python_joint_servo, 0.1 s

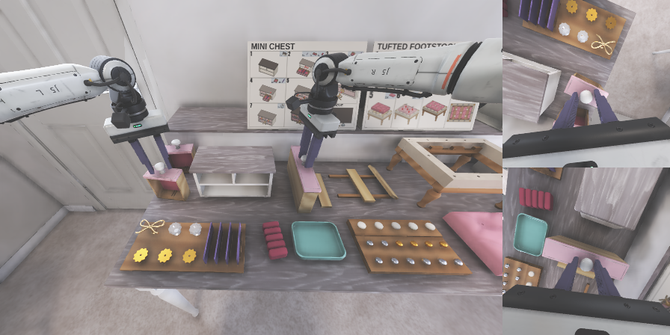R joints 112 21 -121 65 -61 80 115, 581 -178 143, 0 0 -100, 98 18 0, 39. L joints 105 43 -102 79 -79 90 -118, 542 285 143, 0 -1 -100, -46 89 -1, 39. Torso joints 295. Base. Head 0 42. Camera 153 0 491, 74 0 -67, 0 -100 0
right.servo_j([1.963, 0.363, -2.111, 1.126, -1.069, 1.398, 2.011])
right.gripper.move(0.039)
left.servo_j([1.832, 0.754, -1.787, 1.372, -1.376, 1.568, -2.067])
left.gripper.move(0.039)
torso.move(0.295)
base.move(0.000, 0.000, 0.000)
head.move(0.002, 0.734)

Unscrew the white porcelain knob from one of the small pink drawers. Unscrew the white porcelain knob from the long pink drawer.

right.servo_j([1.988, 0.348, -2.161, 1.123, -1.024, 1.380, 2.458])
left.servo_j([1.836, 0.750, -1.792, 1.372, -1.377, 1.571, -2.526])
